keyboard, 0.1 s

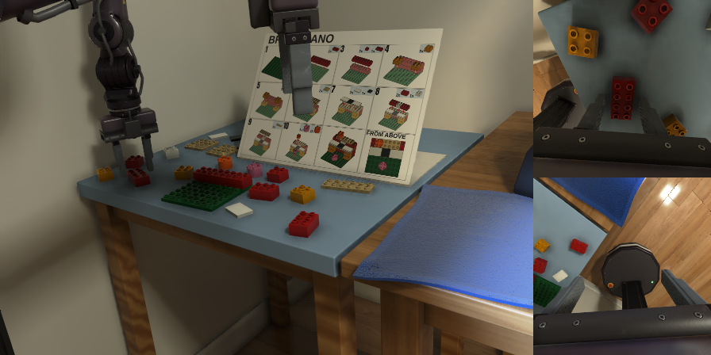R 23 118 588, 0 100 0, 6 0 -100, 110. L -312 337 1026, 0 100 0, 88 0 48, 47. Base. Camera 1129, -3 35 94, 100 9 0

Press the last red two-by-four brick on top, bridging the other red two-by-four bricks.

L> f3 x40
